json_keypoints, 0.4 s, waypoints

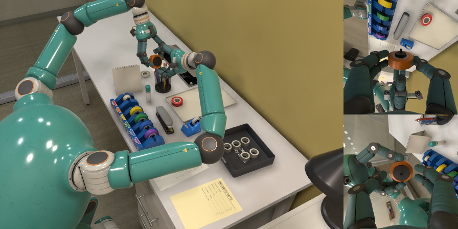R 538 19 301, -10 91 -40, 2 -40 -92, 60, tips 0 -39 145, 12 37 147, -12 38 146. L 533 43 296, 2 -41 -91, 99 12 -3, 48, tips 0 33 145, 12 -33 146, -12 -33 146. Base. Camera -111 -808 985, 48 56 -68, 76 -65 0
{"right": {"points": [550.0, -90.0, 348.2, 536.7, 35.2, 337.1, 538.4, 3.6, 264.0], "thumb": [0.0, -38.9, 145.1], "index": [11.5, 37.4, 146.7], "middle": [-11.5, 38.3, 146.4]}, "left": {"points": [530.3, 91.5, 405.8, 567.0, 46.8, 295.3, 499.3, 38.4, 297.2], "thumb": [0.0, 32.6, 145.2], "index": [11.5, -32.9, 146.4], "middle": [-11.5, -32.5, 146.1]}, "base": [0.0, 0.0, 0.000]}

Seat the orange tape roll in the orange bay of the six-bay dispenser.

{"right": {"points": [554.0, -128.9, 360.1, 540.8, -5.7, 344.4, 542.3, -33.3, 280.6], "thumb": [0.0, -33.9, 145.1], "index": [11.5, 32.4, 146.7], "middle": [-11.5, 33.3, 146.4]}, "left": {"points": [517.7, 104.3, 381.6, 548.4, 54.0, 273.8, 497.5, 67.5, 266.1], "thumb": [0.0, 18.9, 142.1], "index": [11.5, -21.9, 144.4], "middle": [-11.5, -21.7, 144.1]}, "base": [-0.1, 0.1, 0.000]}
